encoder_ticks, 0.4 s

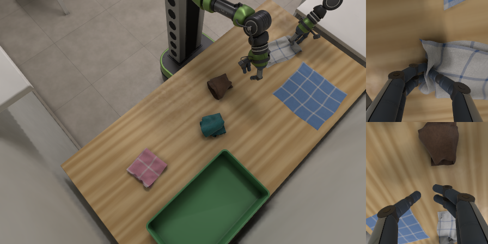R joints 1 -5 106 -13 -63 -160, 495 -251 902, 0 0 -100, -94 33 0, 24, tips 0 -21 145, 12 20 147, -12 20 147. L joints -3 17 62 39 -91 70, 529 129 797, 0 -2 -100, -32 -95 2, 0, tips 0 10 144, 12 -7 146, -12 -5 146. Torso joints 733. Base. Camera 640 -835 1750, -22 24 -94, 72 69 1
2062,1988,3257,1903,1332,228,24,0,-21,145,12,20,147,-12,20,147,2018,2236,2750,2492,1012,2845,0,0,10,144,12,-7,146,-12,-5,146,733,0,0,2048

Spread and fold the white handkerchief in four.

2062,1988,3258,1903,1332,228,23,0,-20,145,12,20,147,-12,20,147,2005,2223,2793,2474,1002,2877,0,0,-12,132,12,13,136,-12,14,136,732,0,0,2048
